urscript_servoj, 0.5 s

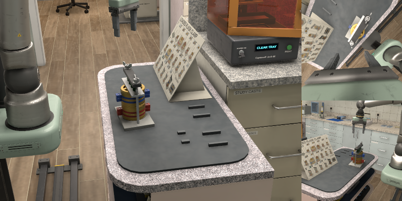R joints -89 -6 -66 108 -5 75 71, 400 120 329, 0 0 -100, -72 -69 0, 80. Torso joints 480. Base. Camera 283 -1300 741, 13 89 -44, 99 -15 -3
servoj([-1.5528, -0.1035, -1.1540, 1.8790, -0.0944, 1.3073, 1.2341])
rq_move(69)
set_torso([0.480])
set_base([0.000, 0.000, 0.0000])

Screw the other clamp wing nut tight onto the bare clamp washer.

halt
